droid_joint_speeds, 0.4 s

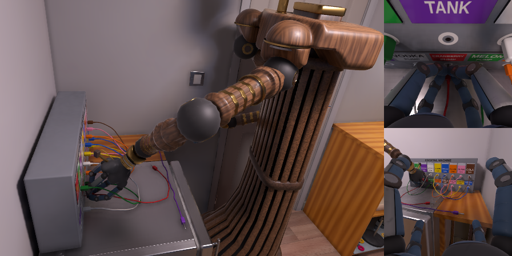R joints 5 -59 10 126 134 -52 4, 318 -180 155, 88 45 17, 44 -59 -68, 195, tips 0 -110 179, 109 0 179, 0 109 179, -109 0 179. L joints 49 87 -132 111 13 -61 -110, 741 314 66, 72 15 -68, 62 -59 52, 5, tips 0 9 175, 10 -2 174, 4 -16 177, -15 5 177. Torso joints 441. Base. Camera 486 1170 810, -11 -88 -45, -99 7 10

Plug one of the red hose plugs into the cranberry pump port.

[0.00, 0.00, 0.00, 0.00, 0.00, 0.00, 0.00, 0.00, 0.000, 0.000, 0.000, 0.000, 0.000, 0.000, 0.000, 0.000, 0.000, 0.000, 0.000, 0.000, 0.00, 0.01, 0.00, 0.01, 0.00, -0.01, 0.00, 0.95, 0.000, 0.030, 0.015, 0.044, -0.004, 0.023, 0.008, -0.056, 0.031, -0.055, 0.008, 0.030, 0.000, 0.000, 0.000, 0.000]
